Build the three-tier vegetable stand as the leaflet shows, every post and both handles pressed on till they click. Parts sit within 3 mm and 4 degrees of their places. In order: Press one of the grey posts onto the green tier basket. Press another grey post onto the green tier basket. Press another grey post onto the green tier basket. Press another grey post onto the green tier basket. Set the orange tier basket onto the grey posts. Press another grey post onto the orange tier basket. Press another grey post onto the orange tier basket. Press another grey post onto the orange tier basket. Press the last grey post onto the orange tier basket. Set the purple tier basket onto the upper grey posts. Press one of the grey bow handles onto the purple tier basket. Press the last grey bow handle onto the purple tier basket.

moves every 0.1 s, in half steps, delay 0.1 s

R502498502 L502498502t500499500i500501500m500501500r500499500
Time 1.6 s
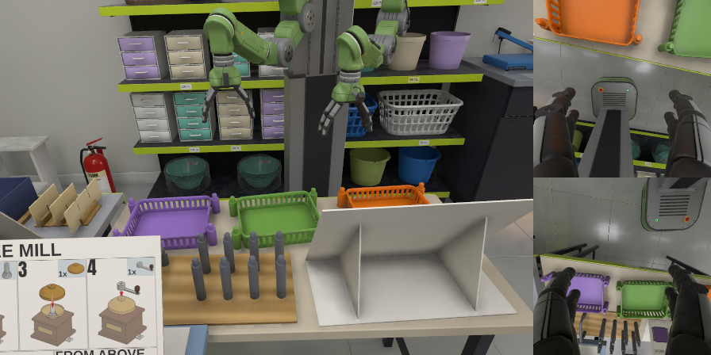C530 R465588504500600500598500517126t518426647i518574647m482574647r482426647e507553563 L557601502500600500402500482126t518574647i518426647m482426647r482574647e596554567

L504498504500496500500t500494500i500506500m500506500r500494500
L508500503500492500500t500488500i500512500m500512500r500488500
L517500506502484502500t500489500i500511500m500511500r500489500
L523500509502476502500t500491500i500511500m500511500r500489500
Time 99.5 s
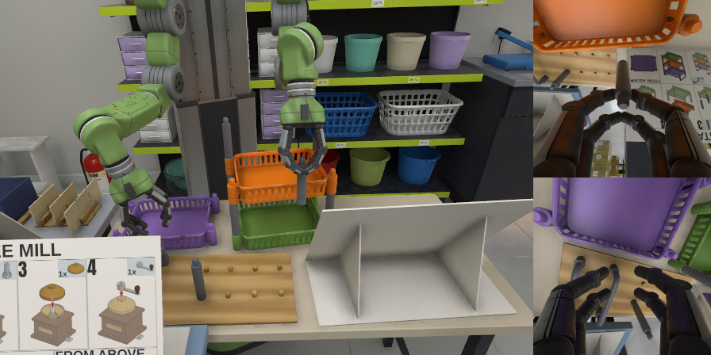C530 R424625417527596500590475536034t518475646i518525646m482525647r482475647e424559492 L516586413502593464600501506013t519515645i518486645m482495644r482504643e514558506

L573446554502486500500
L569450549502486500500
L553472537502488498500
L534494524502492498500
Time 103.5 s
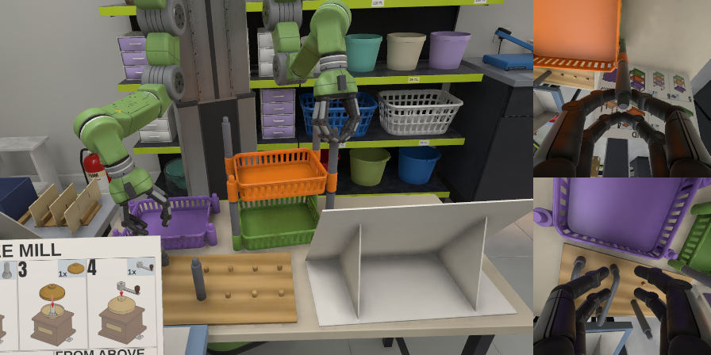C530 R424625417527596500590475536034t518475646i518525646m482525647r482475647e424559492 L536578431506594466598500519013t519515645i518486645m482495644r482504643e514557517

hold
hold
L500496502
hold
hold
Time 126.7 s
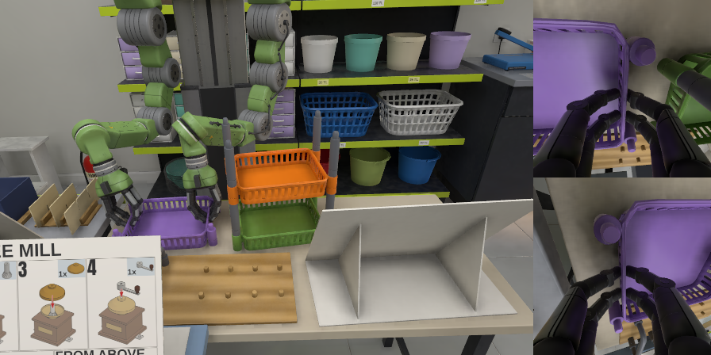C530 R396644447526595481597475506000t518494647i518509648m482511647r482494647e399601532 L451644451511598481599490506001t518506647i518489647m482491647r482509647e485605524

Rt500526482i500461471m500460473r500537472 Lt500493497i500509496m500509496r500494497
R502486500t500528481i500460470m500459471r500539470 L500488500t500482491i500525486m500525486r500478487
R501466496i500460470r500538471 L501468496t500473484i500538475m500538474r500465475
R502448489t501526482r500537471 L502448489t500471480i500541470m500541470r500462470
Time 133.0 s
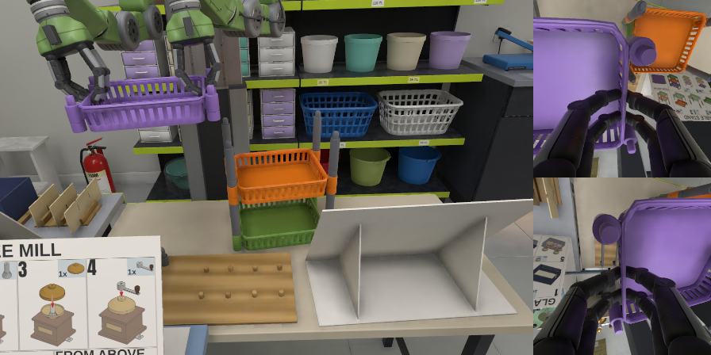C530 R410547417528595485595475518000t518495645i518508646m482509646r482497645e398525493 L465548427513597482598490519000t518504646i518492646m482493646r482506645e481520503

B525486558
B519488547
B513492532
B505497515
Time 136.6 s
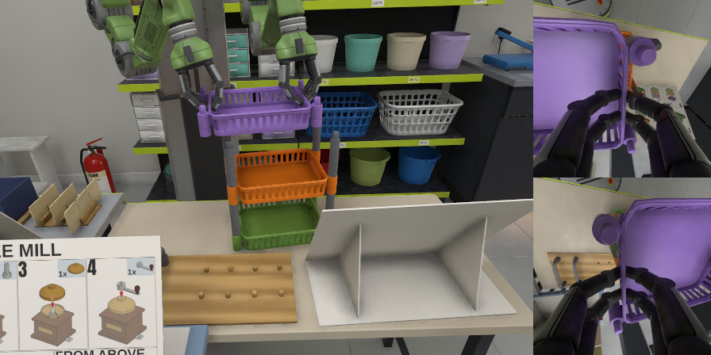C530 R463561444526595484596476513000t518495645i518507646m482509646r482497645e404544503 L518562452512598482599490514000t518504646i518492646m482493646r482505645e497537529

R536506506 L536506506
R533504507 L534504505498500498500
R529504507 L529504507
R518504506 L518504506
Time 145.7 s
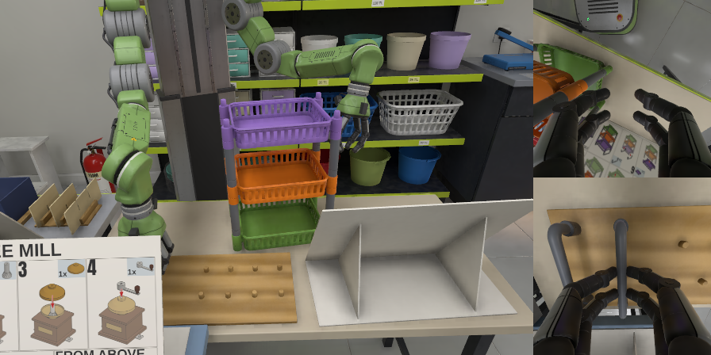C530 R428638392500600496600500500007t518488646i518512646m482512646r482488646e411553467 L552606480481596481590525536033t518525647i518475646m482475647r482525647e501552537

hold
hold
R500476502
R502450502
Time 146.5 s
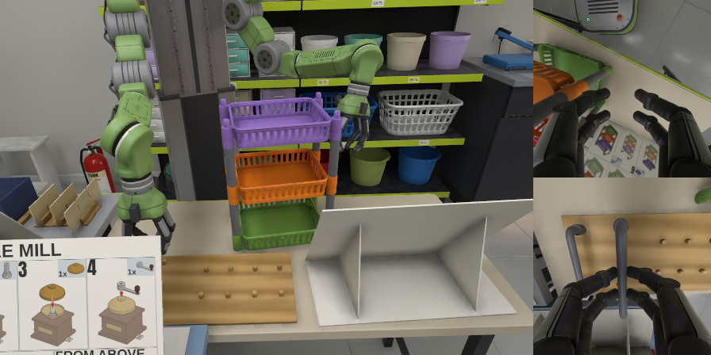C530 R432621393500600495600500501007t518489645i518512646m482512646r482489645e411552470 L552606480481596481590525536033t518525647i518475646m482475647r482525647e501552537

R541402510502498500500
R541402512502498500500
R541400510502496500500
R541400512
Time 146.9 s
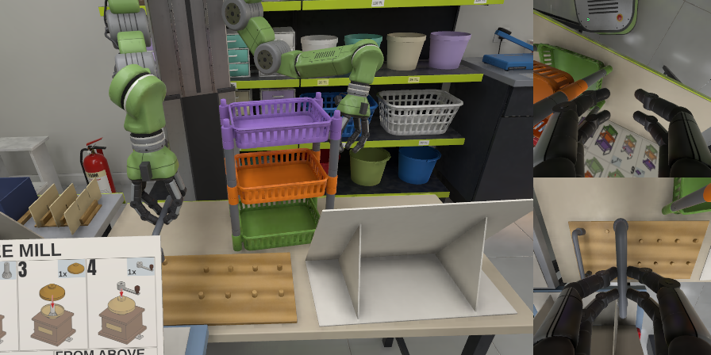C530 R441600395501600495600500503007t518489645i518512646m482512646r482489645e414547471 L553606480481596481590525536033t518525647i518475646m482475647r482525647e502552537

R541400510502498500500
R541400510502498500500
R541398510
R541400512502498500500
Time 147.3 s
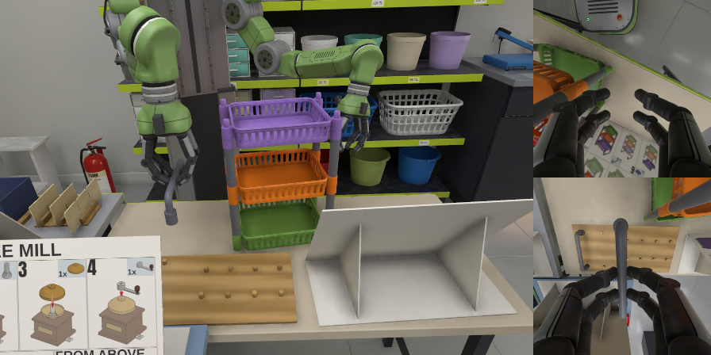C530 R450578397501600495600500504007t518489645i518512646m482512646r482489645e418538469 L553606480481596481590525536033t518525647i518475646m482475647r482525647e501552537

R543400512502496500500e524424486 Le502502498
R545400513
R551404517500498500500
R556416524500496500500
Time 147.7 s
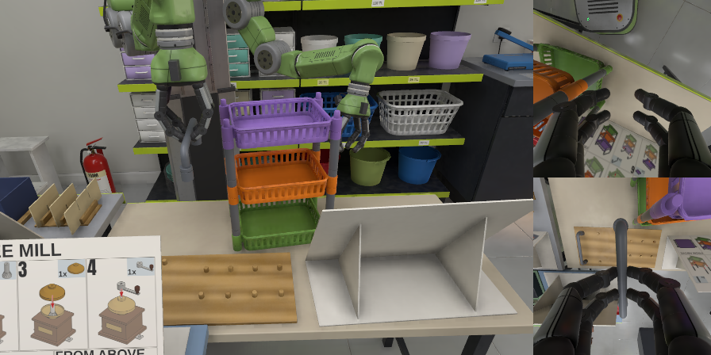C530 R460557400500600496600500506007t518489645i518512646m482512646r482489645e423523466 L553606480481596481590525536033t518525647i518475646m482475647r482525647e502552537

R567432533
R580450544
R585474553500498500500
R586490559
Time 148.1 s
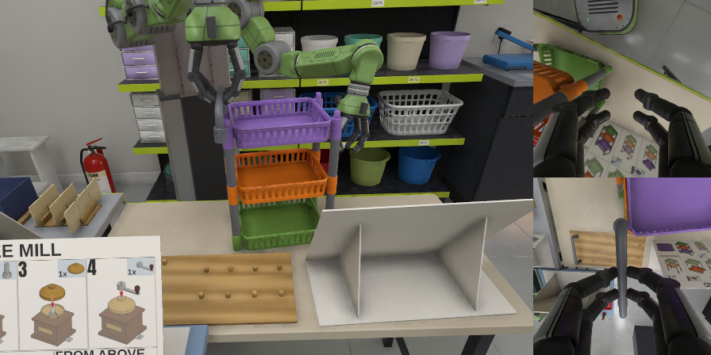C530 R476543408500600495600500508007t518489645i518512646m482512646r482489645e431512466 L553606480481596481590525536033t518525647i518475646m482475647r482525647e501552537

R584498563502498498500
R582498565500496498500
R580500568t501526484m500461473r500538474
R579498572500498498500
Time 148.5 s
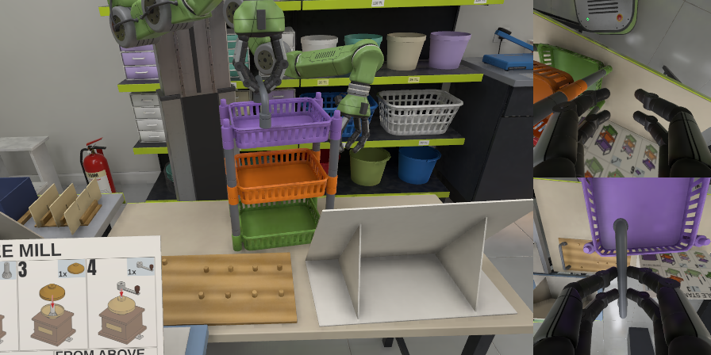C530 R495543421500600495599500510007t518489645i518512646m482512646r482489645e440511470 L553606480481596481590525536033t518525647i518475646m482475647r482525647e501552537

R579498572500498498500
R577498570500496498500
R577498570
R577498570500498498500
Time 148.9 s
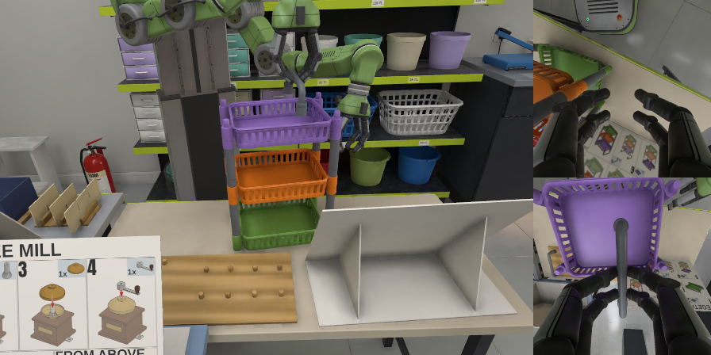C530 R513543437500600495599500512007t519489645i518512646m482512646r482489645e450511475 L553606480481596481590525536033t518525647i518475646m482475647r482525647e501552537

R574498568500498498500
R568498563500498498500
R549508547500498498500
R527514529
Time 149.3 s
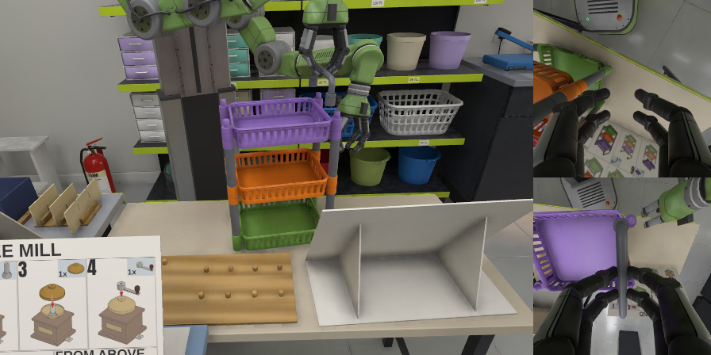C530 R530544451500600495599501513007t519489645i518512646m482512646r482489645e462510480 L553606480481596481590525536033t518525647i518475646m482475647r482525647e501552537

R509512511
hold
Rt500526485i500460472r500538475
hold
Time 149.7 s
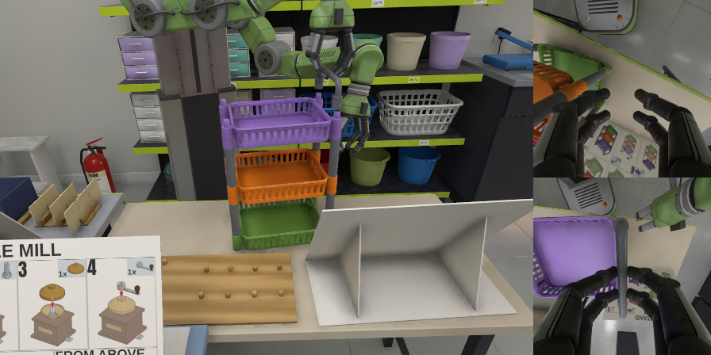C530 R532546453500600496599500514007t519489645i518512646m482512646r482489645e465512481 L553606480481596481590525536033t518525647i518475646m482475647r482525647e501552537

hold
hold
R496498504
R494496503
hold
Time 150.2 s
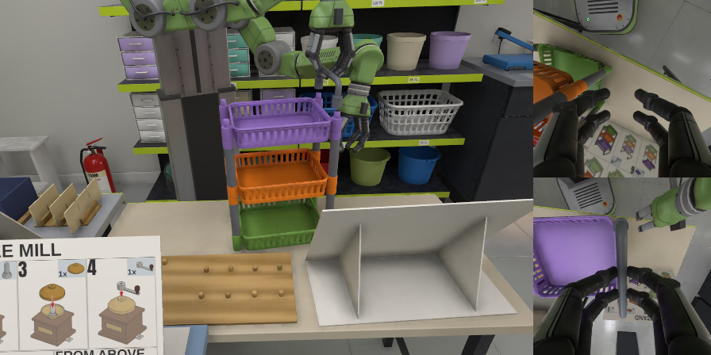C530 R532546453501600496599500514007t519489645i518512646m482512646r482489645e465512481 L553606480481596481590525536033t518525647i518475646m482475647r482525647e501552537

hold
hold
hold
R498504502498498496500
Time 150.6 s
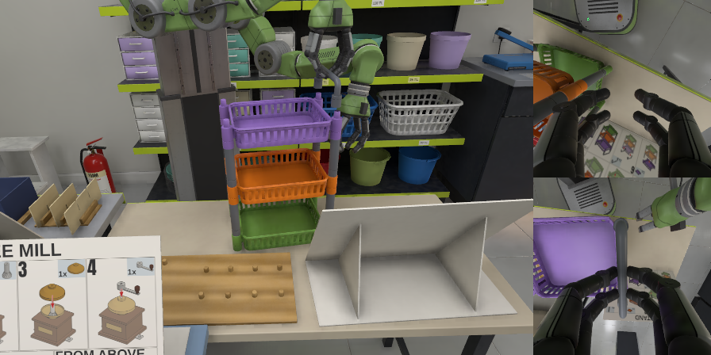C530 R532546453501600496599500514007t519489645i518512646m482512646r482489645e464512481 L553606480481596481590525536033t518525647i518475646m482475647r482525647e501552537

R500508502497498494500
R498512502496498496500
R498514502e498510502
R496516500e498506502
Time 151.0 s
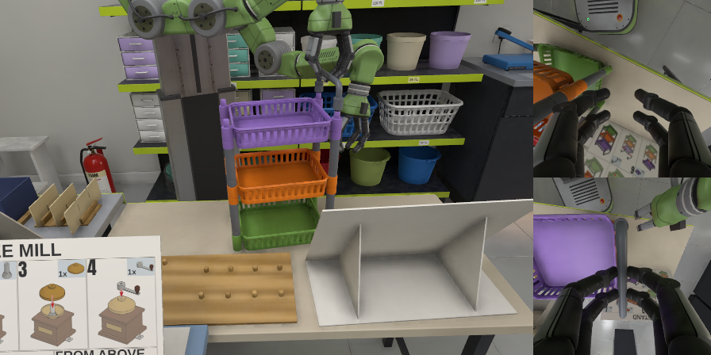C530 R532548453504600494599497515007t519489645i518512646m482512646r482489645e464516482 L553606480481596481590525536033t518525647i518475646m482475647r482525647e501552537

R496516500e500506502
R496510502e500506500
R498502502
hold
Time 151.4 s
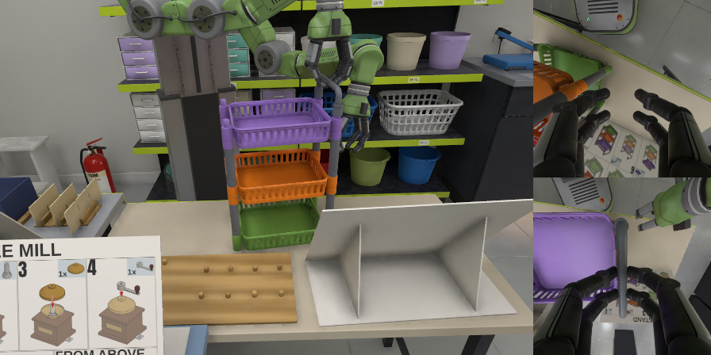C530 R532551453504600494599497515007t519489645i518512646m482512646r482489645e463517482 L553606480481596481590525536033t518525647i518475646m482475647r482525647e501552537

hold
R496504502
R496510502e498500502 Le502502498
R496512502e498502502
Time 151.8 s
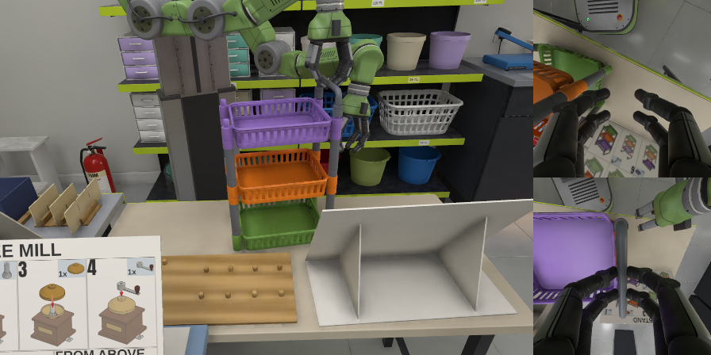C530 R532552453504600494599497515007t519489645i518512646m482512646r482489645e463518482 L553606480481596481590525536033t518525647i518475646m482475647r482525647e501552537

R498512502e500506502
R498518502e498510498
R496522502e498510502
R496526500
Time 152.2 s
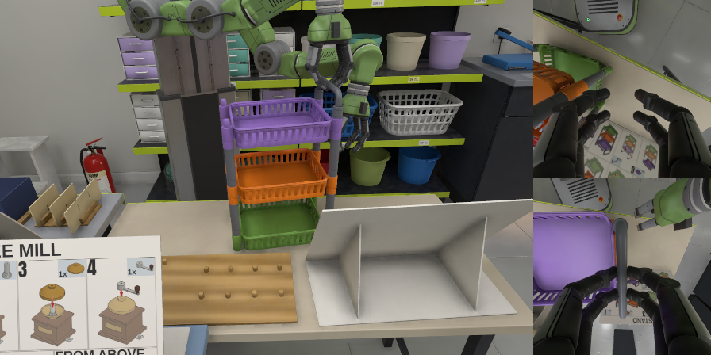C530 R533553453505600493599497515006t518489645i518512645m482512645r482489645e462518482 L552606480481596481590525536033t518525647i518475646m482475647r482525647e501552537

R498528502t500527484i500462474m500462474r500539474
R496528502
hold
hold
R496512502
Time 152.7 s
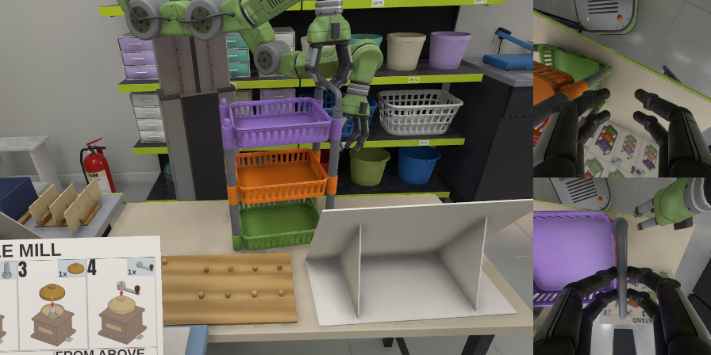C530 R533553453505600493599496515006t518489645i518511645m482512645r482489645e462518482 L552606480481596481590525536033t518525647i518475646m482475647r482525647e502552536

R496498502
R498492502
R498488502
R496486504
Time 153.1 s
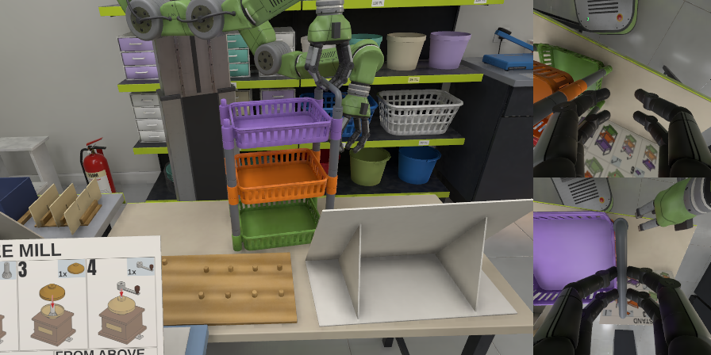C530 R533553453504600494599497515006t518489645i518512645m482512645r482489645e462517482 L553606480481596481590525536033t518525647i518475646m482475647r482525647e502552537

hold
hold
hold
hold
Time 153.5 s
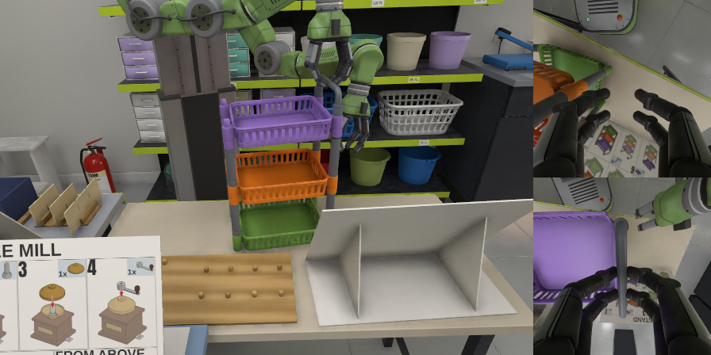C530 R532551453504600493599497515006t518489645i518512645m482511645r482489645e462516482 L553606480481596481590525536033t518525647i518475646m482475647r482525647e501552537

R498504500t500514493i500479490m500479490r500522490
R498508502t500501500i500499500m500499500r500501500
R496506502t500499500i500501500m500501500r500499500
Rt500499500
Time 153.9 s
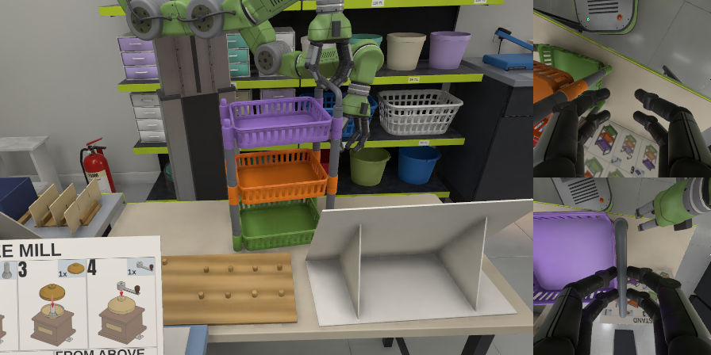C530 R533552453504600494599497515009t518488646i518513646m482513646r482488646e462517482 L553606480481596481590525536033t518525647i518475646m482475647r482525647e501552537

Rt500499499i500501499m500501499r500499499
Rt500498499i500501499m500501499r500498499
Rt500491500i500509500m500509500r500490500
R498494502t500490501i500512501m500512501r500489501 L500498504
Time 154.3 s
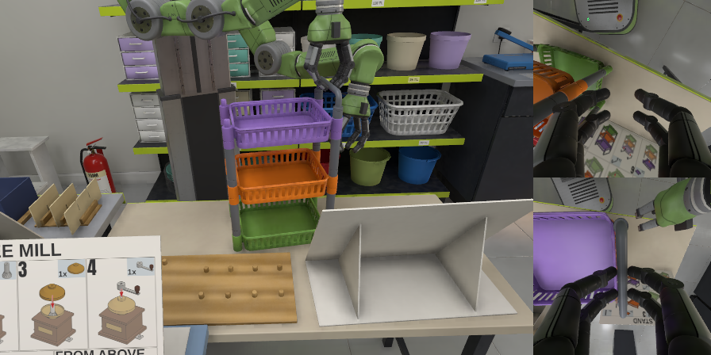C530 R532552453504600494599497515013t518486645i518515645m482515646r482486645e462517482 L553606480481596481590525536033t518525647i518475646m482475647r482525647e501552537

R496476504i500509501m500509501r500492501 L508492519
R492458501i500503501m500504501e498460500 L518486540e502500500
R475454489500498500500 L530478561
R456460473500496500500t500499500 L540474578
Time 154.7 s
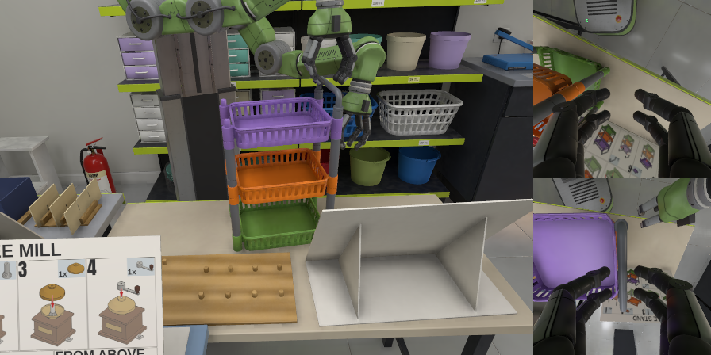C530 R532548453504600494599497515033t518476646i518525646m482525646r482476646e462513482 L555605484481596481590525536033t518525647i518475646m482475647r482525647e501552537

R436472455500494502500 L543472589502500500500
R421480444502494502500 L543470591
R416488437502494502500 L545470589
R416494437500494502500 L545470589
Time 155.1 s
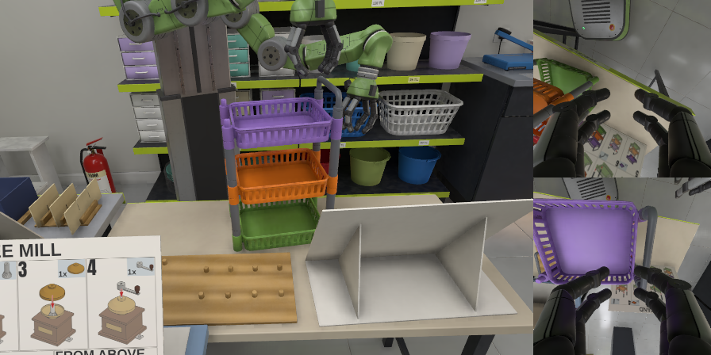C530 R520541444504600494598497519033t518475646i518525647m482525647r482476646e453509479 L565599502481596480590525537033t518525647i518475646m482475647r482525647e504549539

R418504437500494502500 L544472585
R418514439502494504500 L540474578
R420526440502494504500 L530480559
R421536442500492502500 L516486536
